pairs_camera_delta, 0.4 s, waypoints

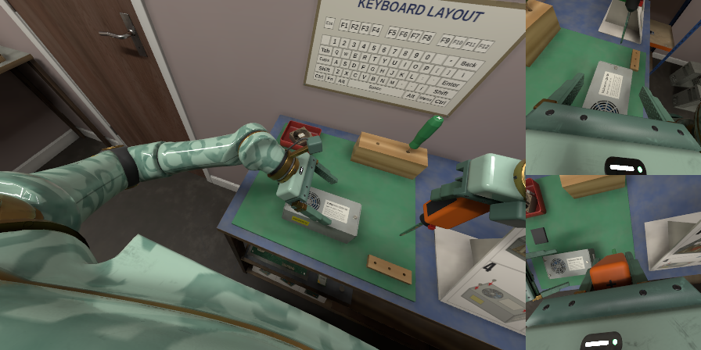R 324 41 335, 11 26 96, 94 29 -19, 42. L 149 54 457, 79 53 31, -32 79 -52, 99. Base. Camera 1347, 0 -56 -83

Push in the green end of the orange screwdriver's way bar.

R: position x=-31 y=-19 z=-9 rotation rx=+0.0 ry=-0.6 rz=-0.8 grip=-10 | L: position x=+11 y=-11 z=-35 rotation rx=-5.5 ry=+12.7 rz=-10.5 grip=-6 | base forward=+0 left=+0 turn_left=+0.0
